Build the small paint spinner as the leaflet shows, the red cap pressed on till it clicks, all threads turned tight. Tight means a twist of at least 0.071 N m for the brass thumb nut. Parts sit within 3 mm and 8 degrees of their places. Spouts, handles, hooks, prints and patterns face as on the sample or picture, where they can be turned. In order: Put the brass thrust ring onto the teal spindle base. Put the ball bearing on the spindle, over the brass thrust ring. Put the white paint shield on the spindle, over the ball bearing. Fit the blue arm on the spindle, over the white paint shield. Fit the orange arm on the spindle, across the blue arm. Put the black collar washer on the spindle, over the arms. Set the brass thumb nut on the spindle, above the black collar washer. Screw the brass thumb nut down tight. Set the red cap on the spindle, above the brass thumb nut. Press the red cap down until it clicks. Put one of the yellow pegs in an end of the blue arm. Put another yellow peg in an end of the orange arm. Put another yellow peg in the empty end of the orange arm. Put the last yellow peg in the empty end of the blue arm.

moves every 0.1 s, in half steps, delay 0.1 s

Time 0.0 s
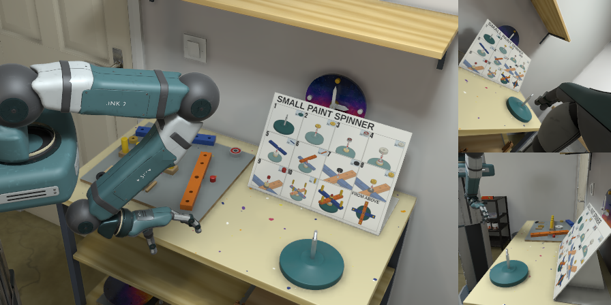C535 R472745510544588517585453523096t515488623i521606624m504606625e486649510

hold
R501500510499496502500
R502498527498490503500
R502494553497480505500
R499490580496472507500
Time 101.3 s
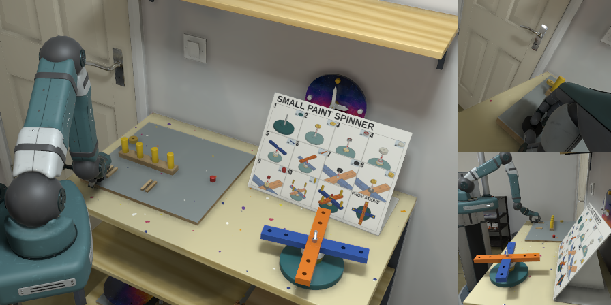C535 R404782615480594527532480593006t517527607i519551608m506543575e408652558

Rt500503498i501497497m500500497
Rm500500497
Rt500505498i500495498m500500497
Rt500505499i500497500m500500497
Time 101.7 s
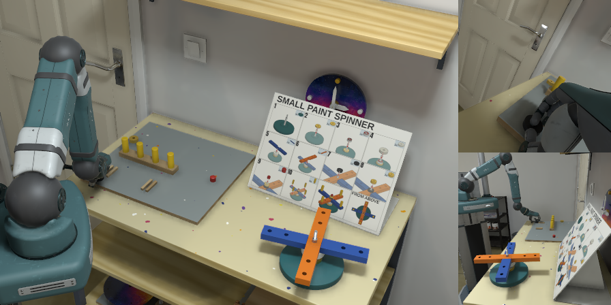C535 R404782614480594527532480593002t517529605i520549605m506543571e408652558

Rt500505499i500496500m500500497
Rt501505499i501496499m500500497
Rt500505499i500499499m500500497
Rt500502500i500502500m500500497
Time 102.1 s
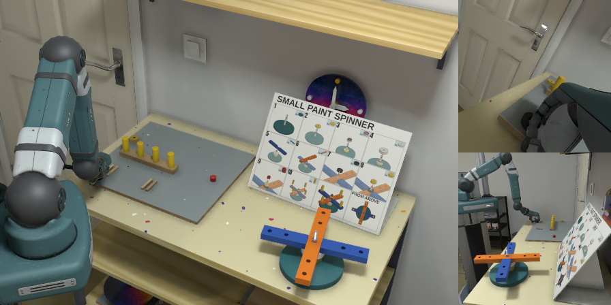C535 R404782615480594527532480593000t518534605i520546606m506543567e408652558

R500496500t500500501i500503501m500500497
R500490500m500501499
R500484500m500501501
R501482498t500502499i500498499m500500503
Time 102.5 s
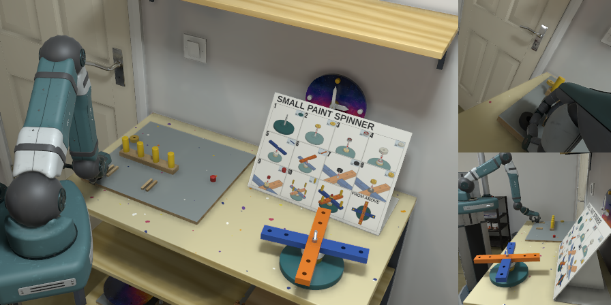C535 R404780615480594527532480593000t518535606i520549607m506544565e408650557

R500486500t500504498i500496498m500500501
Rm500500498
Rt500501499i500499499
Rt500499500i500501500m500501498
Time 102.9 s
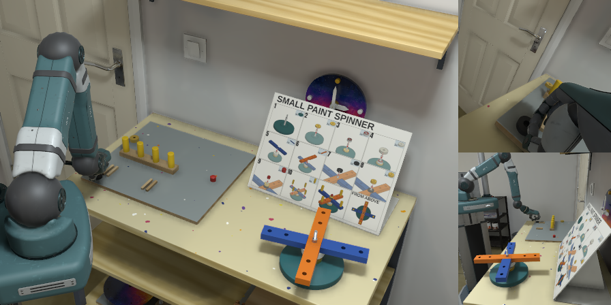C535 R404778615480594527532480593000t518536605i520547606m506544565e408649556

Rm500500501
R500498500498500499500t500498502i499503501m500500502
R498496503493500500500t500493501i498512502m500501503
R496496510483500501500t499489501i497520501m500500505
R493498515476498501500t499488501i497520500
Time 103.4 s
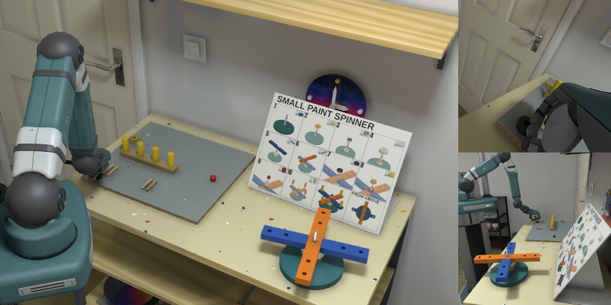C535 R404778615480595524532483593004t517531606i519556608m507545567e408647555

R494502513476498501500t499491502i498514500
R496504510480500502500t500495500m500499505
R498504506487500501500t500498499
R498502503493500500500
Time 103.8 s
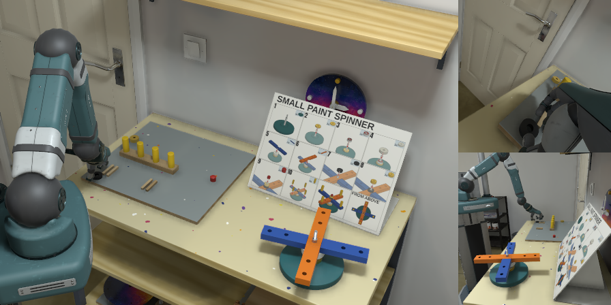C535 R403779617479597509532499595023t517520607i516573608m507544572e407646554

R500500500
hold
hold
hold
